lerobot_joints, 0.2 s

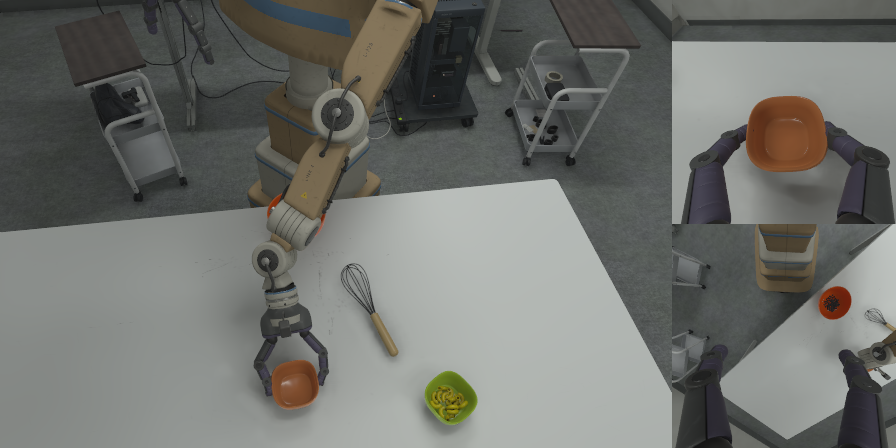R joints 146 -14 -121 80 -50 60 102, 346 2 428, 0 0 -100, 0 100 0, 126, tips 0 -74 146, 0 74 147. L joints 55 10 -78 12 -10 -41 -157, 596 455 36, 49 58 -65, 76 -64 0, 76, tips 0 49 146, 0 -43 147. Torso joints 557. Camera 780 688 914, -47 -36 -80, -61 79 0
{"right_j1.pos": 146.2, "right_j2.pos": -14.3, "right_j3.pos": -120.8, "right_j4.pos": 80.4, "right_j5.pos": -49.8, "right_j6.pos": 59.9, "right_j7.pos": 101.8, "right_grip.pos": 100, "right_thumb_x.pos": 0.0, "right_thumb_y.pos": -74.4, "right_thumb_z.pos": 146.1, "right_index_x.pos": 0.0, "right_index_y.pos": 73.6, "right_index_z.pos": 146.7, "left_j1.pos": 54.7, "left_j2.pos": 9.7, "left_j3.pos": -77.6, "left_j4.pos": 12.0, "left_j5.pos": -10.0, "left_j6.pos": -40.6, "left_j7.pos": -156.8, "left_grip.pos": 60, "left_thumb_x.pos": 0.0, "left_thumb_y.pos": 49.4, "left_thumb_z.pos": 146.0, "left_index_x.pos": 0.0, "left_index_y.pos": -43.4, "left_index_z.pos": 146.8, "t1.pos": 557.1}

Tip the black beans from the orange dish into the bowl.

{"right_j1.pos": 145.8, "right_j2.pos": -14.2, "right_j3.pos": -120.7, "right_j4.pos": 80.7, "right_j5.pos": -49.8, "right_j6.pos": 59.4, "right_j7.pos": 102.0, "right_grip.pos": 100, "right_thumb_x.pos": 0.0, "right_thumb_y.pos": -74.4, "right_thumb_z.pos": 146.1, "right_index_x.pos": 0.0, "right_index_y.pos": 73.6, "right_index_z.pos": 146.8, "left_j1.pos": 51.6, "left_j2.pos": 9.2, "left_j3.pos": -67.7, "left_j4.pos": 11.6, "left_j5.pos": 0.1, "left_j6.pos": -40.6, "left_j7.pos": -170.2, "left_grip.pos": 49, "left_thumb_x.pos": 0.0, "left_thumb_y.pos": 46.4, "left_thumb_z.pos": 146.0, "left_index_x.pos": 0.0, "left_index_y.pos": -38.4, "left_index_z.pos": 146.8, "t1.pos": 559.8}
